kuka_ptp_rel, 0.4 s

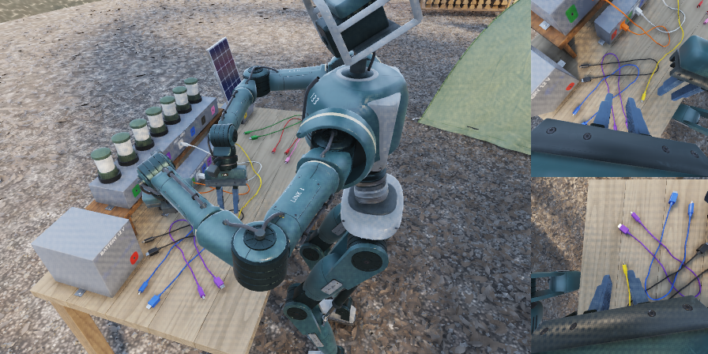R joints 88 -9 -96 86 94 -63 -14, 325 212 155, -12 36 -93, 96 29 -1, 29. L joints 90 82 -87 113 107 -70 -37, 420 307 224, 20 -42 -89, -91 -41 -1, 25. Torso joints 418. Base. Camera -19 859 813, 27 -75 -61, -95 -30 -5

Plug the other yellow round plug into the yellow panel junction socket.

R: PTP_REL {A1 -6.67, A2 -1.26, A3 -5.31, A4 -3.89, A5 -4.81, A6 4.87, A7 -1.93}
L: PTP_REL {A1 0.04, A2 0.04, A3 0.03, A4 0.03, A5 0.03, A6 -0.05, A7 0.01}
